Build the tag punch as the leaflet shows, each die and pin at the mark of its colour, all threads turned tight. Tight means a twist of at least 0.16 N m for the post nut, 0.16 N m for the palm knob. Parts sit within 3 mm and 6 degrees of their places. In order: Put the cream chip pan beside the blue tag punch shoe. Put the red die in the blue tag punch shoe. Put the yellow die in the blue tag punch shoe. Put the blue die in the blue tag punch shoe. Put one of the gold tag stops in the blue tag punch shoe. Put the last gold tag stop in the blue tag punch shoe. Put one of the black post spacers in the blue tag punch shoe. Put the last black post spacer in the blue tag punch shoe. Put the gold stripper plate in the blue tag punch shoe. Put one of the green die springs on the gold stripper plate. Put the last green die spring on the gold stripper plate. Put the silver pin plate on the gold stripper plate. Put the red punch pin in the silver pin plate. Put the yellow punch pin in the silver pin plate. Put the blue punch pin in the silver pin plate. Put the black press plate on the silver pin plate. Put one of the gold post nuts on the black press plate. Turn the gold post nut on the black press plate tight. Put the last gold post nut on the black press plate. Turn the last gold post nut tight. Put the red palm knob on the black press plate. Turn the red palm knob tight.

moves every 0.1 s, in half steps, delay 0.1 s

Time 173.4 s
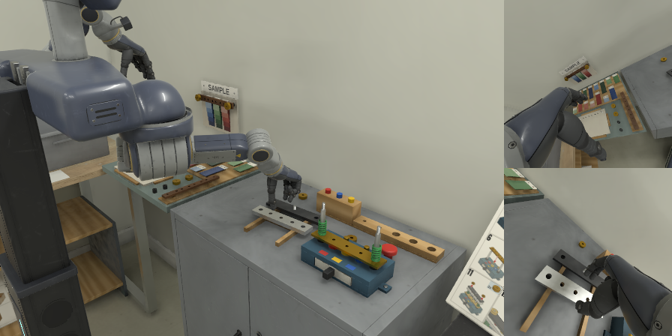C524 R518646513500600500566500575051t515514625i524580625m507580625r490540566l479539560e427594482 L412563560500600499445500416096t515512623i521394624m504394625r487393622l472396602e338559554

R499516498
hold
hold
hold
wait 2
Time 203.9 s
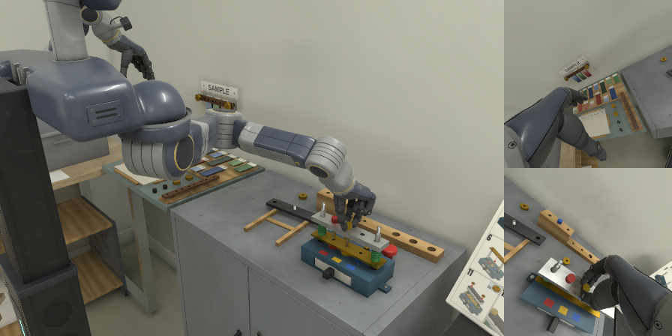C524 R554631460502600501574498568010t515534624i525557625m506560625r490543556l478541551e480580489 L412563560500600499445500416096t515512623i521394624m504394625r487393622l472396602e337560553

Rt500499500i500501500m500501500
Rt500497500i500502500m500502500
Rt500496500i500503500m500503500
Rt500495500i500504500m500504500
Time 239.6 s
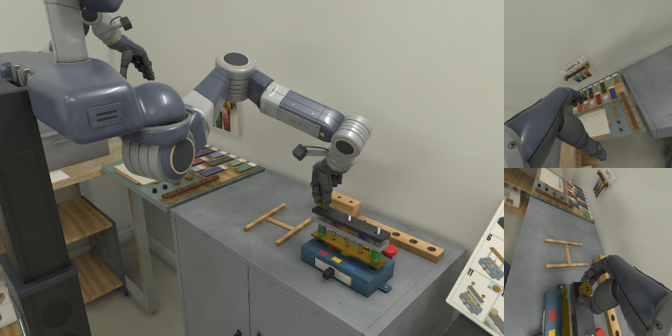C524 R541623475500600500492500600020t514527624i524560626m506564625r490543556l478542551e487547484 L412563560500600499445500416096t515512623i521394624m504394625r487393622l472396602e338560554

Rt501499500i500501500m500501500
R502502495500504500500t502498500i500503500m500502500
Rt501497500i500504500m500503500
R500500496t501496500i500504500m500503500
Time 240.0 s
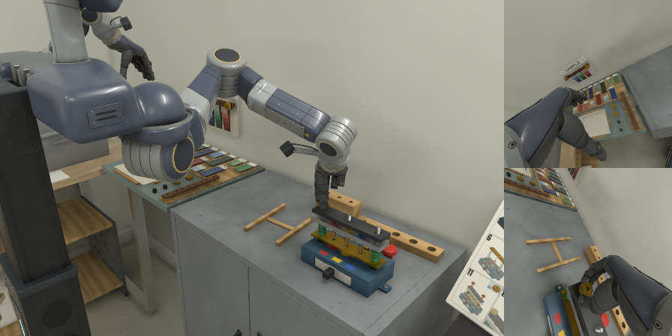C524 R541624475500600500513500599024t514526624i524562626m506566626r490543556l478542551e483545485 L412564560500600499445499416096t515512623i521394624m504394625r487393622l472396602e338560554

R498498496t500491500i500514499m500510499r500498504l500499501
Rt501494500i499513499m500508499r500499503l501498505
Ri499508500m500505500r500498507l500499504
Rr500499504l500499503
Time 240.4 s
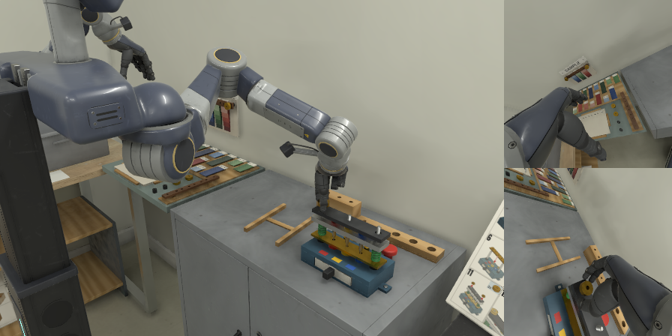C524 R541624474500600500513500599041t514519624i524574625m506575625r490542558l478540553e483545485 L412563560500600499445500416096t515512623i521394624m504394625r487393622l472396602e338560554

Rl500500502
Ri500499500m501500500r500500502
Rl500500502
Rr500500502
Rr500500502l500500502
R500500500
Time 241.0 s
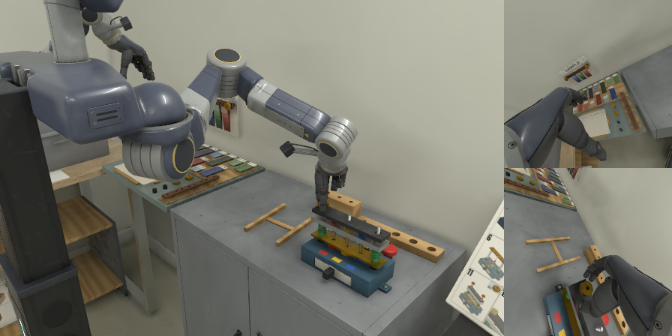C524 R541624475500600500513500599043t515518624i524576625m507576625r490541564l478540557e483545485 L412563560500600499445500416096t515512623i521394624m504394625r487393622l472396602e338560554

R503500510r500499501
R504502520r500499501l501500501
R496502518l501499501
R486500512
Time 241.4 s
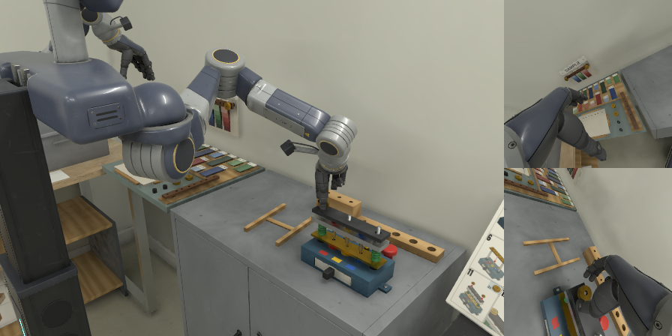C524 R541624478500600500513500599045t515516624i524576625m507576625r490540566l479540559e482546486 L412563560500600499445500416096t515512623i521394624m504394625r487393622l472396602e338560554

R485500515t500504500
R488498520t501506500
R496498522t501508500
R505498522t500509500
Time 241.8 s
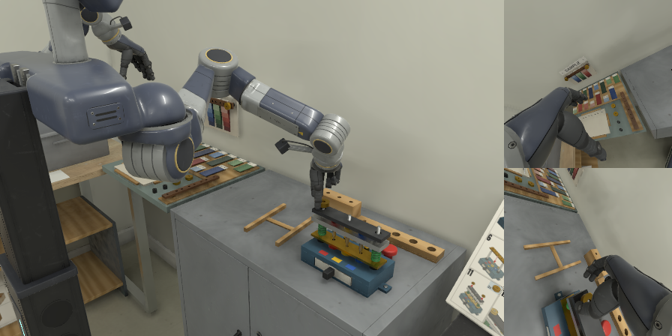C524 R539624480500600500513500599048t515512625i524576625m507576625r490540566l479539560e478546487 L412563560500600499445500416096t515512623i521394624m504394625r487393622l472396602e338560554

R514500518t498510499
R522500511t496509499e512500496
R526500502t494506499
R528500492t492502500
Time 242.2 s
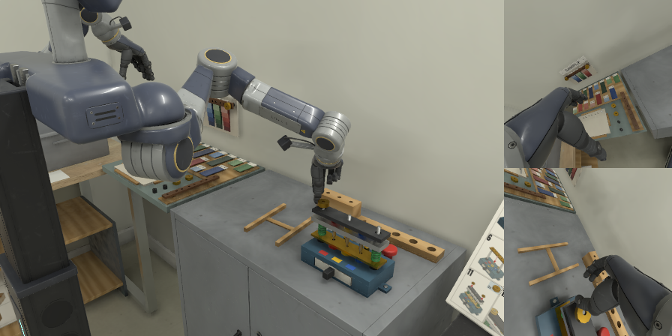C524 R541624486500600500513500599037t520524624i524576625m507576625r490540566l479539560e478546488 L412564560500600499445499416096t515512623i521394624m504394625r487393622l472396602e338560554

R525500482t492497500
R519502476t492493500
R510502472t494490501
R502502470t497487501
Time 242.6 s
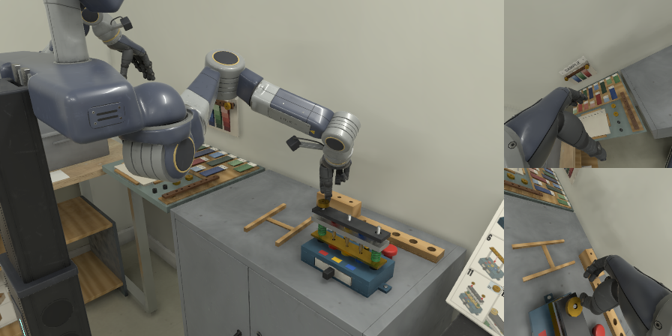C524 R545624484500600500513500599032t512529623i524576625m507576625r490540566l479539560e482547486 L412564560500600499445499416096t515512623i521394624m504394625r487393622l472396602e338560554

R493502470t500486502
R485502472t504487502
R478500480t506490501e494494501
R477500490t507495500e489490501
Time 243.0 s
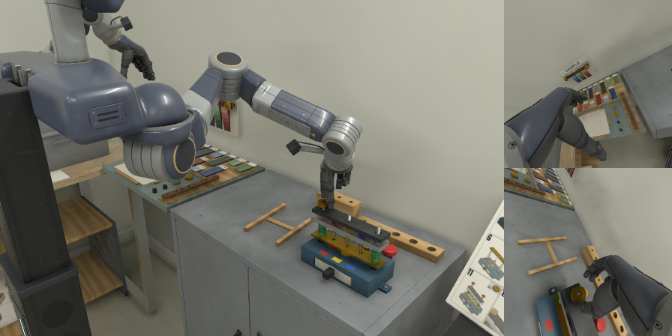C524 R544624478500600500513500599046t510515624i524576625m507576625r490540566l479539560e483547486 L412563560500600499445500416096t515512623i521394624m504394625r487393622l472396602e338560554

R478500501t505500500
R481500508t503504500
R486498512t501506500
R491498516t500507500
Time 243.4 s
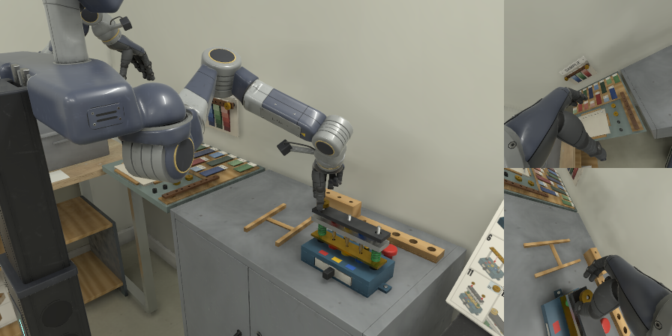C524 R539624479500600500513500599048t516513625i524576625m507576625r490540566l479539560e480546487 L412563560500600499445499416096t515512623i521394624m504394625r487393622l472396602e338560554

R499500519t499507500
R506500520t498507500
R516500517t497508499
R522500511t495508499
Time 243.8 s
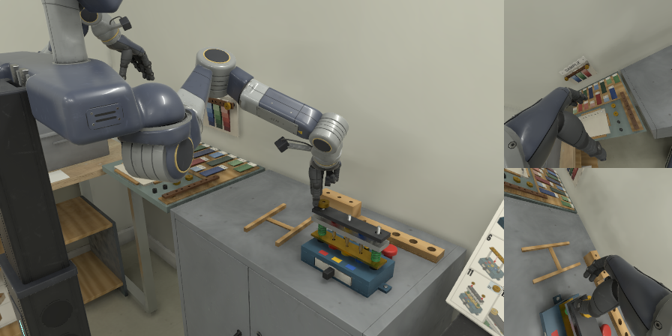C524 R539624484500600500513500599045t519516625i524576625m507576625r490540566l479539560e477546488 L412563560500600499445500416096t515512623i521394624m504394625r487393622l472396602e338560554

R526500502
R529502491t492502499
R525502482t492498500e525500491
R518502475t492494500
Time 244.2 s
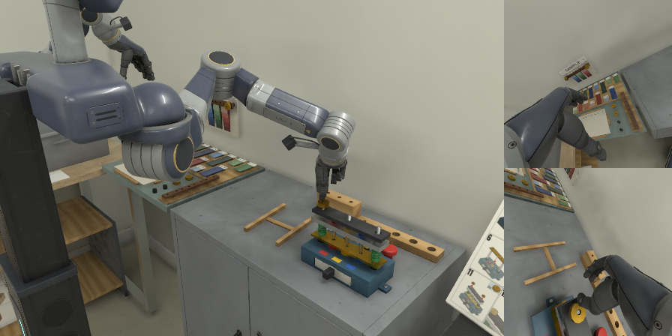C524 R543624486500600500513500599033t517528623i524576625m507576625r490540566l479539560e480547487 L412564560500600499445499416096t515512623i521394624m504394625r487393622l472396602e338560554

R511502469t494490501
R502502470t497488502
R491502471t501486502
R484502474t504488502
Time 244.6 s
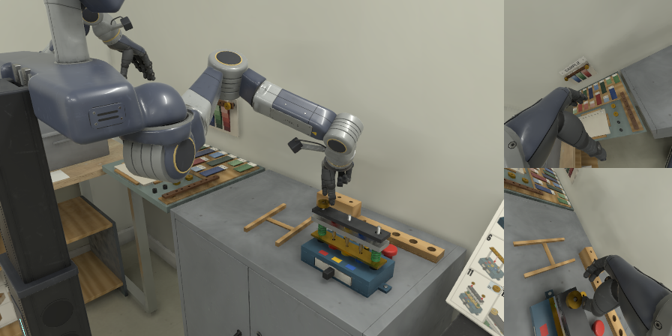C524 R546624481500600500513500599037t508523623i524576625m507576625r490540566l479539560e483547486 L412563560500600499445499416096t515512623i521394624m504394625r487393622l472396602e338560554

R479502482t506490501
R478500489t508496501
R488500495t506499500
R496500497t503503500
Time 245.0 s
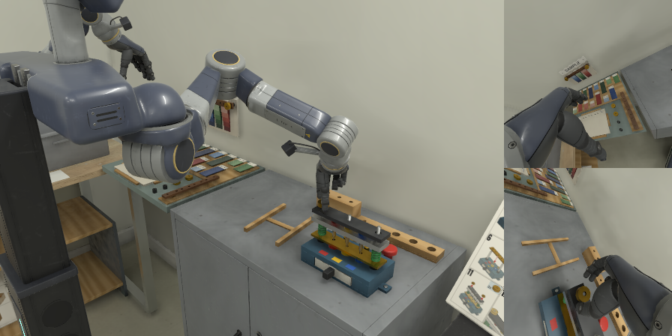C524 R542624478500600500513500599049t514512625i524576625m507576625r490540566l479539560e482547486 L412563560500600499445500416096t515512623i521394624m504394625r487393622l472396602e338560554

Rt500505500
Rt499506500
Rt499506499
Rt499506499
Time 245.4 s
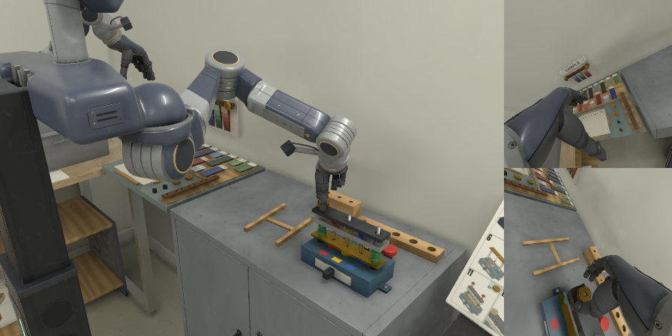C524 R541624478500600500513500599046t516515625i524576625m507576625r490540566l479539560e482547486 L412563560500600499445499416096t515512623i521394624m504394625r487393622l472396602e338560554

R496500500t499506499
R488500507
R484498513t500506499e485490501
R485498519t501508499
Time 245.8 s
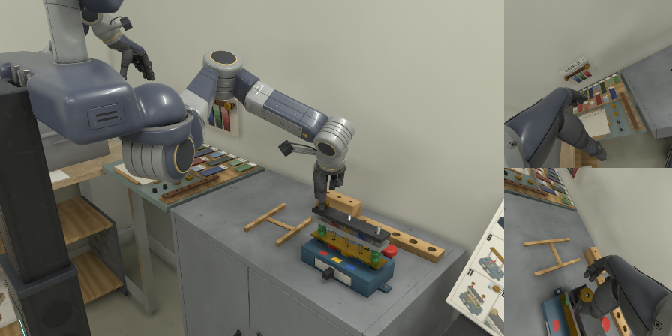C524 R540625478500600500513500599046t514515624i524576625m507576625r490540566l479539560e481547487 L412563560500600499445500416096t515512623i521394624m504394625r487393622l472396602e338560554

R492498523
R501498524t501511499
R509498522
R517500516t497510499
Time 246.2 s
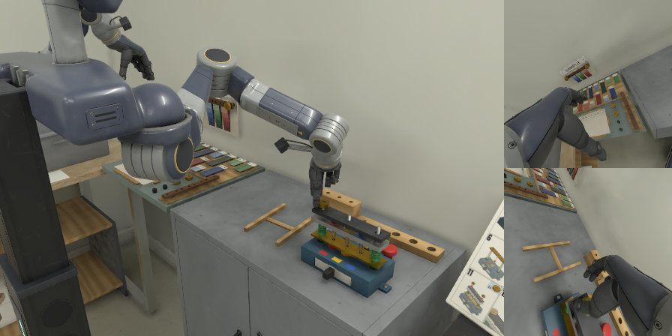C524 R539624483500600500513500599043t519518624i524576625m507576625r490540566l479539560e478545487 L412563560500600499445500416096t515512623i521394624m504394625r487393622l472396602e338560554

R524500508t495506500
R526500498t493502500
R523500488t493498501
R518502479t495494501
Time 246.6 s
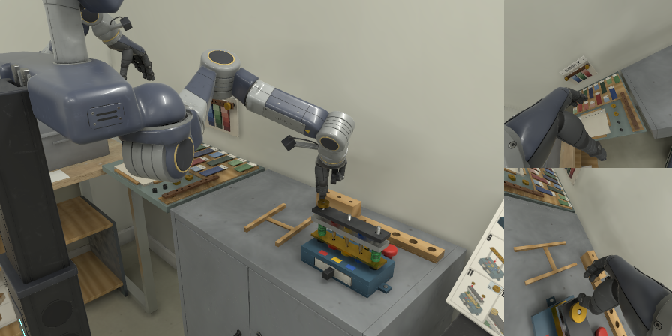C524 R543624485500600500513500599032t515528623i524576625m507576625r490540566l479539560e479547487 L412564560500600499445499416096t515512623i521394624m504394625r487393622l472396602e338560554

R512502476t497491501
R504502473t498488501
R498502470t500486501e512494493
R489502470t503485502
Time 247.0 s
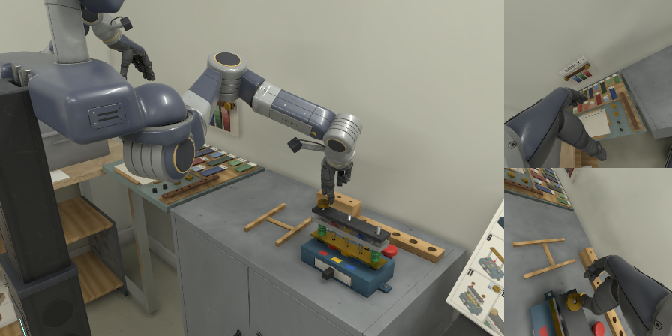C524 R546624482500600500513500599034t509527623i524576625m507576625r490540566l479539560e483547486 L412564560500600499445499416096t515512623i521394624m504394625r487393622l472396602e338560554

R482502478t505487501
R476500488t507491501
R476498497t506497500
R478500505t504501500
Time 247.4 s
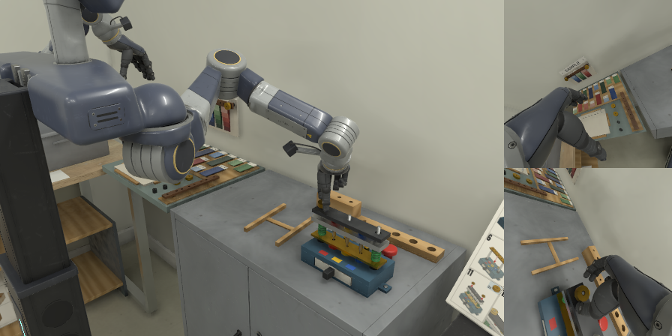C524 R542625478500600500513500599049t514512625i524576625m507576625r490540566l479539560e483546486 L412563560500600499445500416096t515512623i521394624m504394625r487393622l472396602e338560554

R484500508t501505500
R489500513t499506500
R495500516t498507500
R501500520t498507500
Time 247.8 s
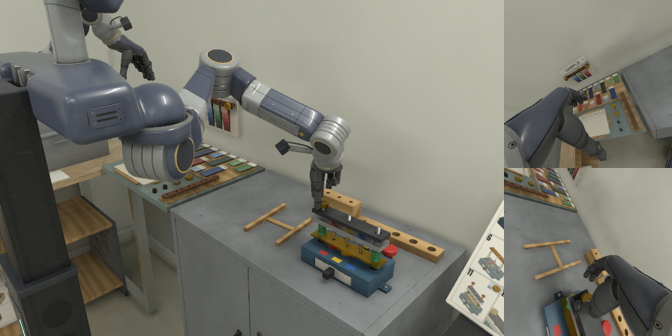C524 R539625481500600500513500599047t517513625i524576625m507576625r490540566l479539560e479546487 L412563560500600499445499416096t515512623i521394624m504394625r487393622l472396602e338560554

R500500521t497508499
R491500518t496509499
R486500503t495507499e488494502
R486498478t498502500e499492498
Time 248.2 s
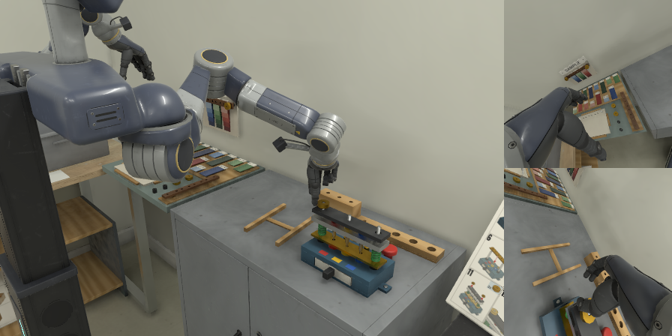C524 R537625485500600500513500599040t515521624i524576625m507576625r490540566l479539560e475546488 L412564560500600499445499416096t515512623i521394624m504394625r487393622l472396602e338560554

R493498461t501498500e513496495
R506500456t501497500e526500493
R518500461t501497500
R529500469
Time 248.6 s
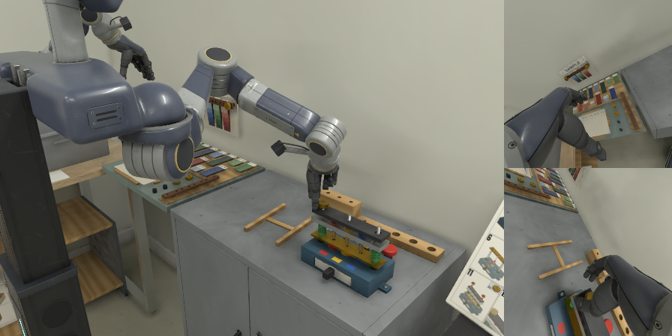C524 R536625479500600500513500599041t514520624i524576625m507576625r490540566l479539560e478545487 L412563560500600499445500416096t515512623i521394624m504394625r487393622l472396602e338560554

R525500480
R512500489
hold
hold
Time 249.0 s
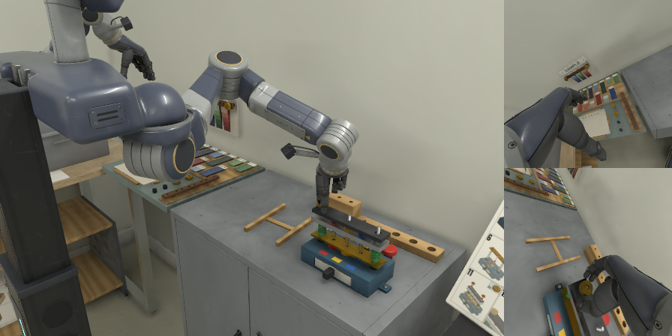C524 R541625474500600500513500599042t515519624i524576625m507576625r490540566l479539560e484546486 L412564560500600499445499416096t515512623i521394624m504394625r487393622l472396602e338560554

hold
hold
hold
hold
R502500512
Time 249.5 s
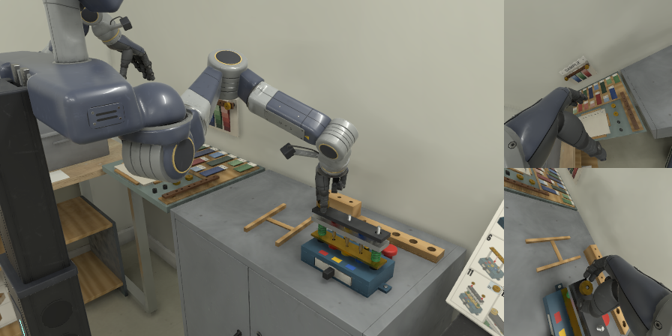C524 R541625474500600500513500599042t515519624i524576625m507576625r490540566l479539560e484546486 L412563560500600499445500416096t515512623i521394624m504394625r487393622l472396602e338560554

R502498526
R494498523
R485500515t501502500
R483500516500500500500t502506500e480492504
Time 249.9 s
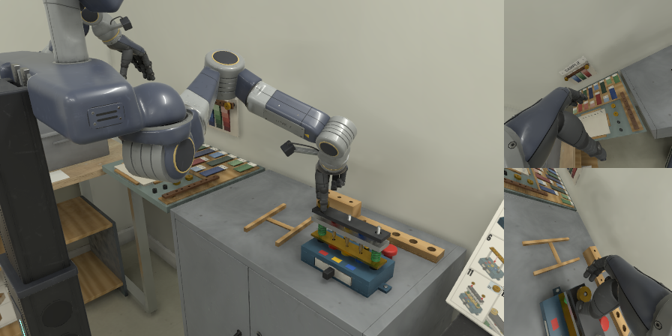C524 R541625478500600500513500599046t514514624i524576625m507576625r490540566l479539560e481547487 L412563560500600499445500416096t515512623i521394624m504394625r487393622l472396602e338560554

R488500520t503508500
R497498524t502510500
R504498525t501511499
R513500520t498512499
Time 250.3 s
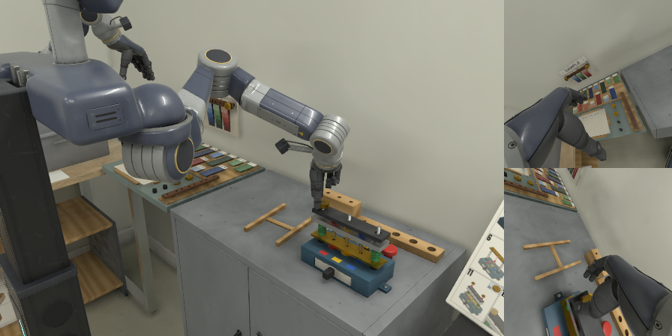C524 R539625482500600499513501599048t518512625i524576625m507576625r490540566l479539560e477546487 L412563560500600499445500416096t515512623i521394624m504394625r487393622l472396602e338560554

R522500511t496509499
R525500500t494505499
R525500491t494500500
R520500483t495497500
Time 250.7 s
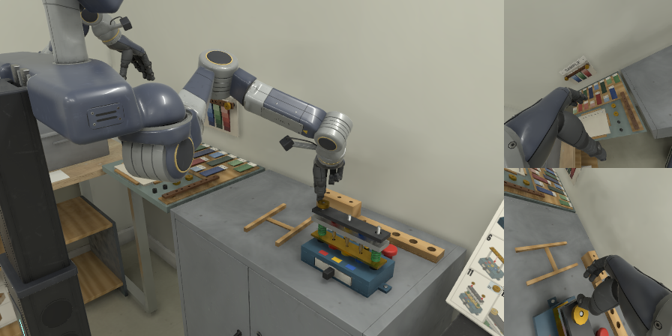C524 R542625486500600500513500599035t517526624i524576625m507576625r490540566l479539560e479547488 L412564560500600499445499416096t515512623i521394624m504394625r487393622l472396602e338560554

R515500476t496494501
R508500476t498492501e517498493
R501502472t500489502e514494493
R492502472t501487502
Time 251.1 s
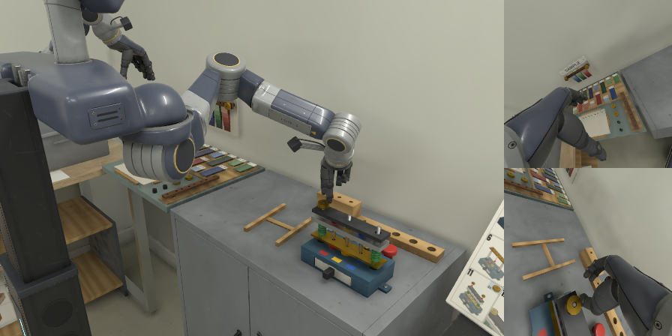C524 R546625484500600500513500599032t512528623i524576625m507576625r490540566l479539560e483547486 L412563560500600499445500416096t515512623i521394624m504394625r487393622l472396602e338560554

R484502474t504486502
R478502480t506489501
R475500491t508494500
R476498501t506499500
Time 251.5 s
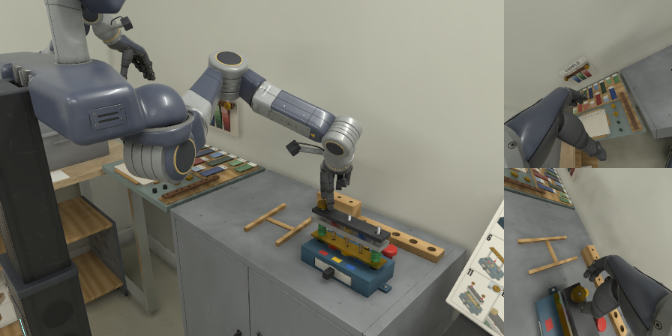C524 R544625478500600500513500599047t511514625i524576625m507576625r490540566l479539560e483547486 L412563560500600499445500416096t515512623i521394624m504394625r487393622l472396602e338560554

R479498507t505502500
R484500513t503503500
R491500516t501505500
R499500519t499506500
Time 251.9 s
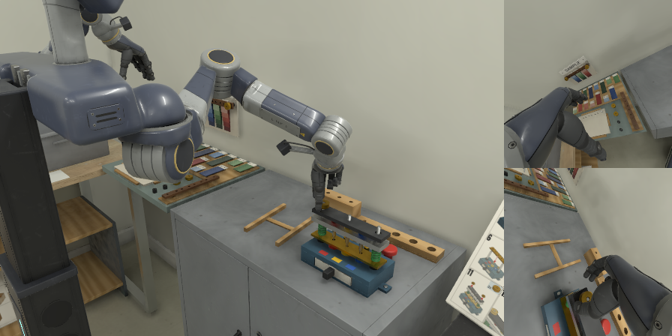C524 R539625480500600500513500599049t518512625i524576625m507576625r490540566l479539560e479546487 L412563560500600499445500416096t515512623i521394624m504394625r487393622l472396602e338560554

R505500518t498506500
R513500516t496507500
R520500512t495507499e512498496
R526500502t493506499
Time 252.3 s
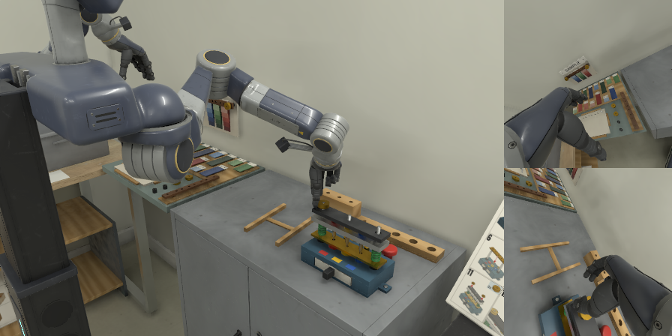C524 R539625485500600500513500599046t521515625i524576625m507576625r490540566l479539560e477547488 L412563560500600499445500416096t515512623i521394624m504394625r487393622l472396602e338560554

R528500492t491503499
R525500482t490499500
R521502475t492495500
R511502469t494492501
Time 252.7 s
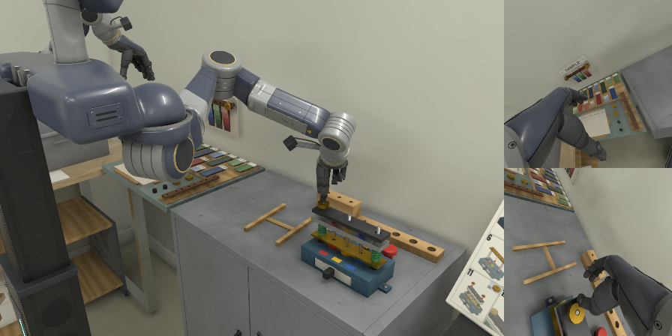C524 R544625486500600500513500599034t516527623i524576625m507576625r490540566l479539560e481547487 L412564560500600499445499416096t515512623i521394624m504394625r487393622l472396602e338560554

R502502470t497490501
R493502470t500489501
R484502474t503489501
R479500482t506491501
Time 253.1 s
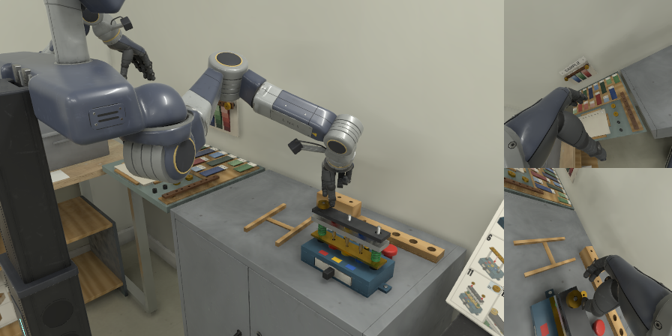C524 R546625481500600500513500599039t508522623i524576625m507576625r490540566l479539560e483547486 L412563560500600499445499416096t515512623i521394624m504394625r487393622l472396602e338560554

R477500490t508494501
R477500499t508499501
R479500507t506502501e480492506
R484500513t504504500e483488502
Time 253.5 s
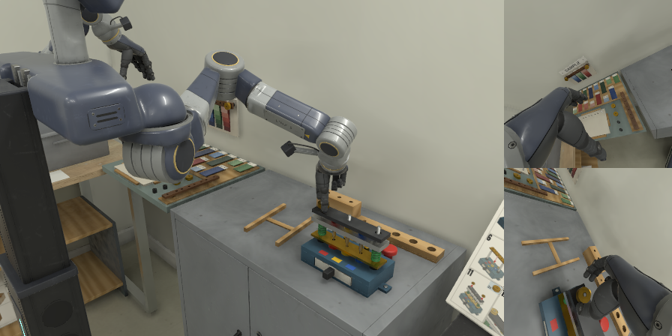C524 R541625479500600500513500599050t514511624i524576625m507576625r490540566l479539560e481547487 L412563560500600499445500416096t515512623i521394624m504394625r487393622l472396602e338560554

R491500516t502506500e484496504
R499500519t500507500e488500504
R505498518t498507500
R515498515t497508499
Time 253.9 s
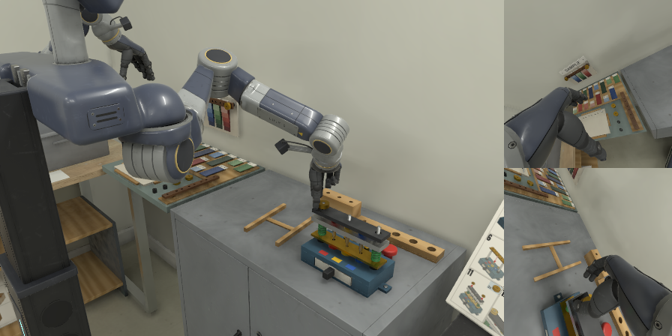C524 R539625483500600500513500599048t519513625i524576625m507576625r490540566l479539560e477546487 L412563560500600499445500416096t515512623i521394624m504394625r487393622l472396602e338560554

R521500509t495507499
R525502500t493503499
R528500492t492500500
R525500482t492497500
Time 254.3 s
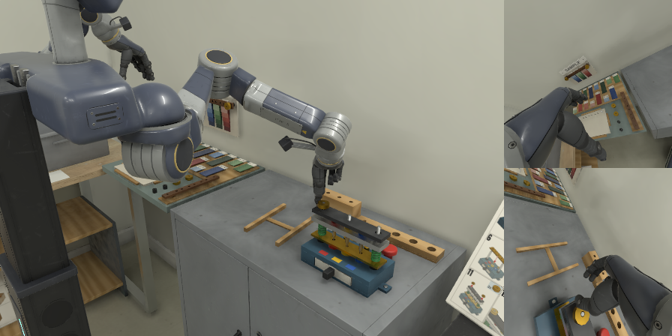C524 R541625486500600500513500599037t520523624i524576625m507576625r490540566l479539560e479547487 L412564560500600499445500416096t515512623i521394624m504394625r487393622l472396602e338560554

R520502474t493494500
R511504469t494492501
R502502470t497489501
R493502470t500488502
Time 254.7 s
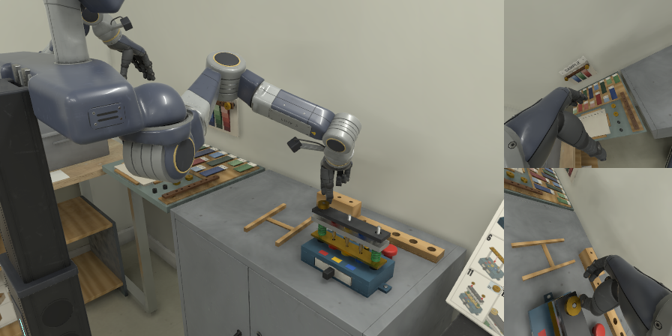C524 R546625483500600500513500599034t511527623i524576625m507576625r490540566l479539560e483548486 L412564560500600499445499416096t515512623i521394624m504394625r487393622l472396602e338560554

R486502473t503488501
R479502482t506490501e496494500
R475500491t508495501e489490501
R477500499t506499501
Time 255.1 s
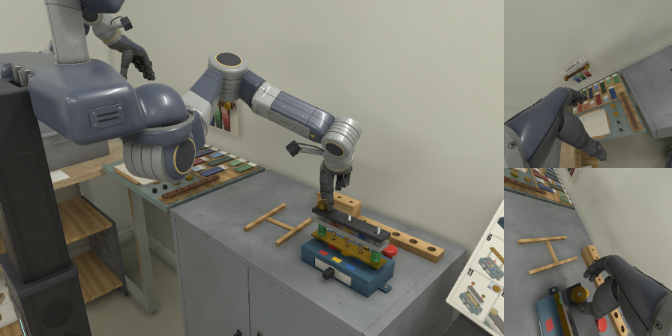C524 R544625479500600500513500599048t510513624i524576625m507576625r490540566l479539560e483547486 L412563560500600499445500416096t515512623i521394624m504394625r487393622l472396602e338560554

R479500502t505503500
R482500496t503504500
R485498485t502506500
R503498476t499505500
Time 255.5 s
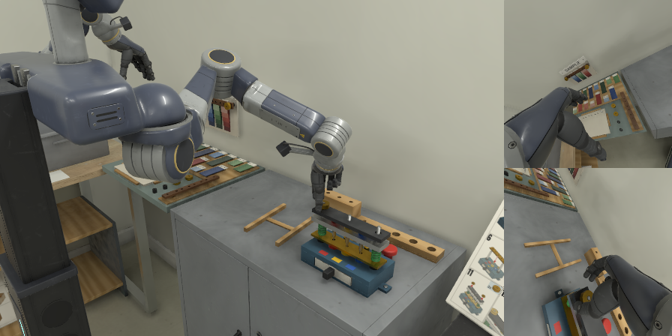C524 R539625479500600500513500599048t517513625i524576625m507576625r490540566l479539560e479546487 L412564560500600499445499416096t515512623i521394624m504394625r487393622l472396602e338560554

R523500474
R520500483
R507500492
hold
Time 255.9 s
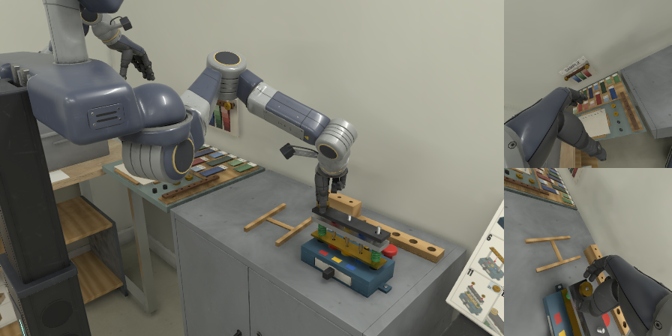C524 R541625475500600500513500599043t516518625i524576625m507576625r490540566l479539560e483547486 L412563560500600499445500416096t515512623i521394624m504394625r487393622l472396602e338560554

Rt499501500
hold
hold
hold
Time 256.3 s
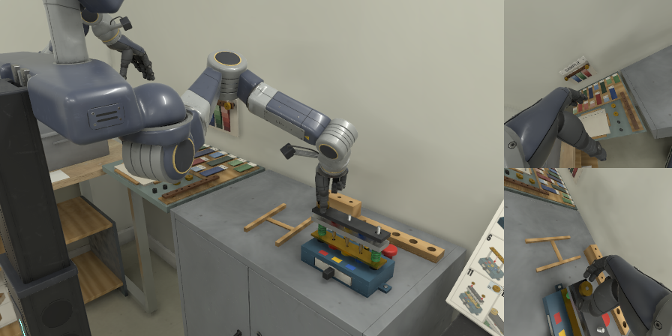C524 R541625475500600500513500599043t515518625i524576625m507576625r490540566l479539560e483547486 L412563560500600499445500416096t515512623i521394624m504394625r487393622l472396602e338560554

R503500510
R503500523
R492500520e486492503
R484498513
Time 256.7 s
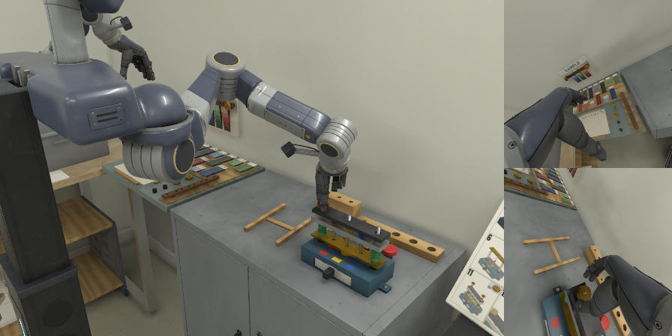C524 R541625478500600499513501599046t514515625i524576625m507576625r490540566l479539560e482547486 L412563560500600499445500416096t515512623i521394624m504394625r487393622l472396602e338560554

R483498516t501505499
R489500522t502507499
R497500524t502509499
R504498525t500511499
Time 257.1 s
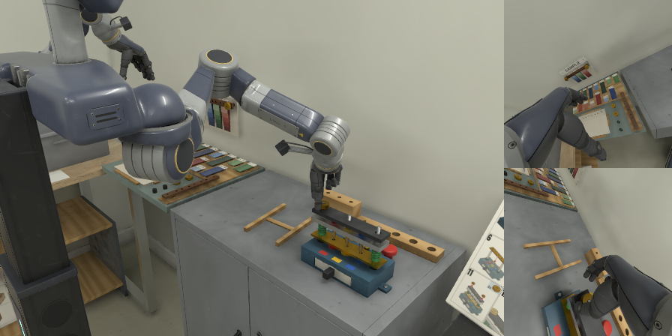C524 R539626481500600499513501599049t517512625i524576625m507576625r490540566l479539560e478546487 L412563560500600499445500416096t515512623i521394624m504394625r487393622l472396602e338560554

R515498519t498512499
R521500509t496507499
R525500500t494504499
R524500494t495500500
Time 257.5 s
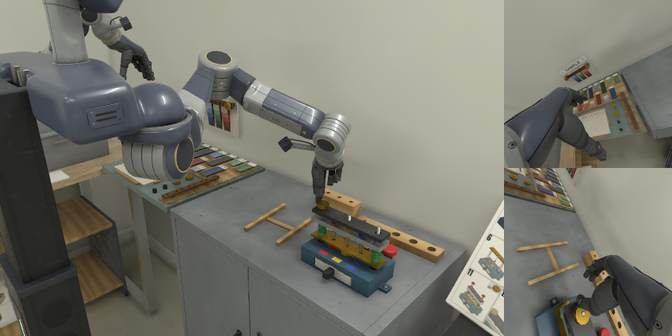C524 R541625486500600500513500599035t518525623i524576625m507576625r490540566l479539560e478547488 L412564560500600499445499416096t515512623i521394624m504394625r487393622l472396602e338560554

R521500500t495496500
R515500508t497494501
R518498491t499494501e520498491
R522498466t501495501
